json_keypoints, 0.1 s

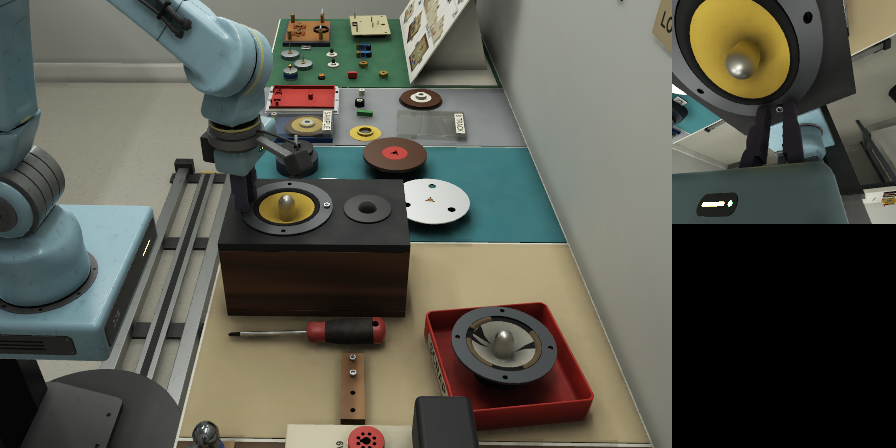R 419 -87 143, 0 -1 -100, -27 -96 1, 15. Base. Camera 570 -805 641, -3 80 -60, 100 4 -1
{"arm": {"points": [418.2, -86.0, 262.8, 423.4, -70.2, 142.7, 413.9, -103.8, 142.9]}, "base": [0.0, 0.0, 0.000]}

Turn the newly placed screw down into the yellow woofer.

{"arm": {"points": [418.3, -87.2, 268.8, 423.4, -71.2, 148.7, 414.0, -104.8, 148.9]}, "base": [0.0, 0.2, 0.000]}
